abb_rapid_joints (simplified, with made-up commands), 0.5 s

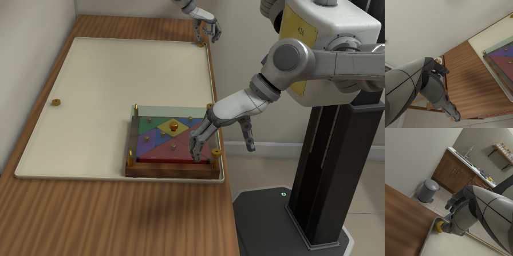R joints 81 112 -117 106 -68 96 13, 229 -547 41, -11 3 -99, -96 25 12, 37, tips 14 24 134, 25 78 135, 6 77 135, -10 44 71. L joints 50 121 -44 141 84 -50 53, 472 422 234, 0 0 -100, -100 0 0, 104, tips 9 10 133, 25 -112 135, 6 -113 135, -11 -113 131. Torso joints 627. Base. Camera 750 1144 810, -23 -79 -57, -97 24 6
T_ROB_R: MoveAbsJ [81.3,112.2,-116.9,105.8,-68.2,95.9,12.9], v10, fine, tool0;
T_ROB_R: g_MoveTo 37.3;
T_ROB_R: Set_thumb [14.2,24.2,134.2];
T_ROB_R: Set_index [25.2,77.9,135.4];
T_ROB_R: Set_middle [6.4,77.3,135.0];
T_ROB_R: Set_ring [-10.4,43.9,71.0];
T_ROB_L: MoveAbsJ [49.5,120.8,-43.8,140.8,84.1,-49.6,52.9], v10, fine, tool0;
T_ROB_L: g_MoveTo 103.7;
T_ROB_L: Set_thumb [8.8,9.9,133.1];
T_ROB_L: Set_index [24.9,-112.4,134.9];
T_ROB_L: Set_middle [6.5,-112.6,135.3];
T_ROB_L: Set_ring [-11.3,-113.3,131.3];
Set_torso [627.1];
Set_base [0.0,0.0,0.0];

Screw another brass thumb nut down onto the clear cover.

T_ROB_R: MoveAbsJ [80.5,110.4,-117.0,105.1,-67.5,94.9,13.2], v20, fine, tool0;
T_ROB_R: g_MoveTo 37.4;
T_ROB_R: Set_thumb [14.2,24.4,134.2];
T_ROB_R: Set_index [25.2,78.0,135.4];
T_ROB_R: Set_middle [6.4,76.9,134.9];
T_ROB_R: Set_ring [-10.5,44.2,70.2];
T_ROB_L: MoveAbsJ [49.5,120.6,-43.7,140.7,84.1,-49.7,52.9], v10, fine, tool0;
Set_base [0.0,0.2,0.0];
